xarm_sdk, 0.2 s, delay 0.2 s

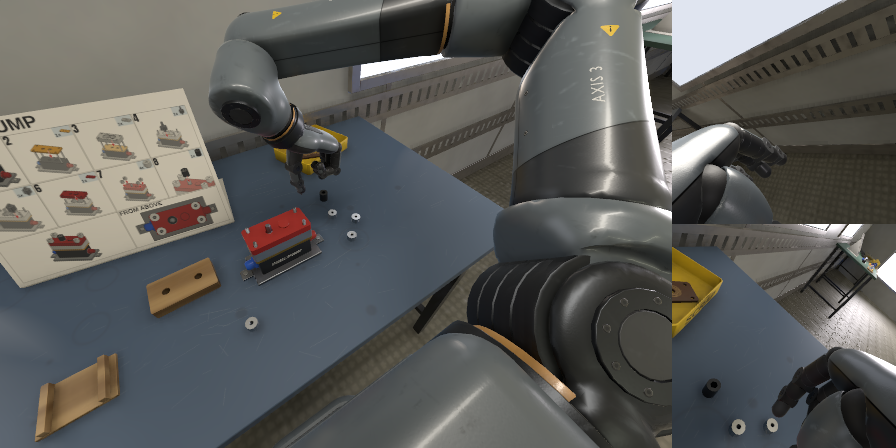R 478 -212 973, 0 1 -100, 16 -99 -1, 27, tips 17 15 124, 26 73 125, 6 44 75, -13 40 67. L 313 566 1011, 0 1 -100, -70 -71 -1, 96, tips 17 13 122, 29 -106 123, 6 -107 125, -18 -107 121. Base. Camera 117 -41 1285, 57 -35 -74, -52 -85 0
right.set_servo_cartesian([478.3, -212.1, 973.2, -179.3, -0.1, 9.2])
right.set_gripper_position(237)
right.move_thumb(17.1, 15.0, 123.9)
right.move_index(25.8, 72.6, 125.3)
right.move_middle(5.6, 44.0, 75.2)
right.move_ring(-13.1, 40.3, 66.7)
left.set_servo_cartesian([312.7, 566.3, 1011.2, -179.5, 0.3, -44.5])
left.set_gripper_position(850)
left.move_thumb(16.9, 12.7, 122.0)
left.move_index(29.1, -106.0, 123.5)
left.move_middle(5.6, -106.9, 124.6)
left.move_ring(-18.0, -107.0, 121.0)
base.move(0.0, 0.0, 0.0)

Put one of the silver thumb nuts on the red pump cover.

right.set_servo_cartesian([491.3, -256.9, 969.0, -179.9, 0.1, -26.7])
right.set_gripper_position(159)
right.move_thumb(17.1, 20.3, 122.9)
right.move_index(25.6, 68.7, 125.3)
right.move_middle(5.6, 43.0, 75.2)
right.move_ring(-13.1, 39.3, 66.7)
left.set_servo_cartesian([312.6, 566.4, 1011.1, -179.5, 0.3, -44.5])
base.move(-0.1, 0.1, 0.0)
